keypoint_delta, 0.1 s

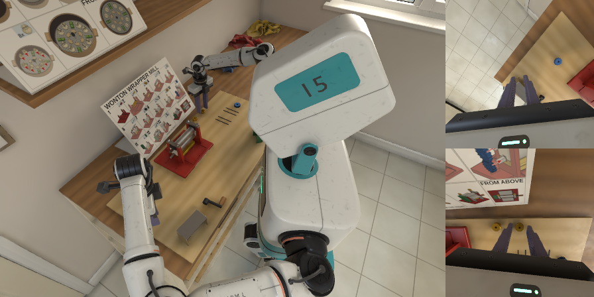R -107 870 1001, -1 100 0, 65 1 76, 39. L -209 724 329, 0 100 0, -29 0 96, 22. Base. Camera 1773, 0 77 64, 100 0 0

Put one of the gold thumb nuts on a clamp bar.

R499509500 L500500500 B500500500
